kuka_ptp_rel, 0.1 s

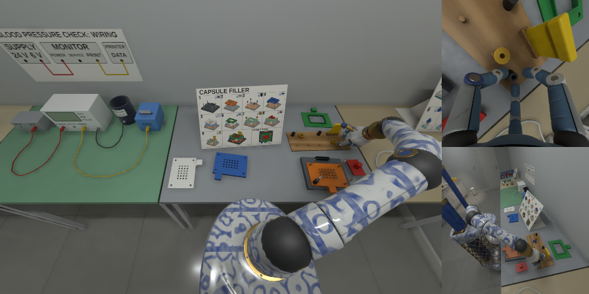R joints 69 69 38 59 -22 42 19, 544 -485 44, 42 -3 -91, 41 -89 22, 29, tips 0 -22 147, 19 11 146, -19 11 146. Torso joints 588. Base. Head 0 55. Camera 12 150 751, 57 0 -82, 0 -100 0

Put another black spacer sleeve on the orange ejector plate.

PTP_REL {A1 -0.11, A2 0.52, A3 -0.12, A4 -0.37, A5 0.00, A6 -0.15, A7 -0.20}
GRIP(28.5)
